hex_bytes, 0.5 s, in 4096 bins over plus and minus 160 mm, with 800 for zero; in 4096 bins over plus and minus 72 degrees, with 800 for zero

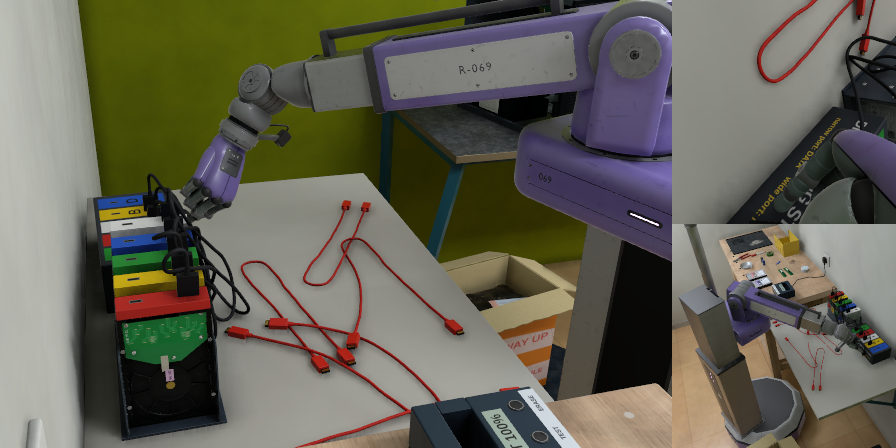R -227 533 1166, -70 66 28, 9 47 -88, 4, tips 16 31 121, 16 65 122, 6 36 85, -9 31 77, -18 32 69. Base. Camera 604, 1 43 90, 100 -2 0

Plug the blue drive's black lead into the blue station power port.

7FE7F98DB800800800E488047F98068077F37F580080E8068127FE7FE7F67FD804800800800
